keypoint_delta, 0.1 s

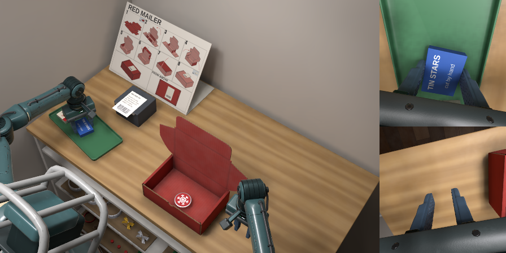R 173 1219 635, 0 100 -1, -80 0 60, 29. L -386 1341 1127, 0 100 0, -85 0 -53, 54. Base. Camera 2141, 1 76 64, 100 -1 0

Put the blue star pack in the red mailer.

R500500500 L503482498503500503497500497 B500500500
